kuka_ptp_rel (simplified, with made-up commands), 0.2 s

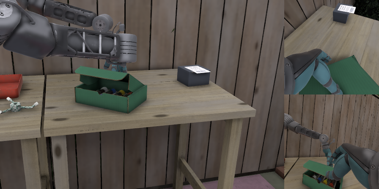R joints -35 38 12 110 118 -48 -61, 357 -274 210, 13 68 -72, 79 37 49, 35, tips 15 22 124, 21 72 125, 4 72 125, -12 73 122. L joints 48 -4 -74 51 44 -60 86, 522 -138 93, -36 -49 -80, -79 -29 53, 96, tips 15 12 123, 21 -106 124, 4 -106 125, -12 -107 122. Torso joints 560. Base. Camera -288 -1058 458, 67 65 -34, 70 -71 3

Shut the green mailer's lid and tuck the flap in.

R: PTP_REL {A1 -6.74, A2 -2.37, A3 -2.70, A4 5.96, A5 -6.40, A6 9.18, A7 0.13}
R: GRIP(34.9)
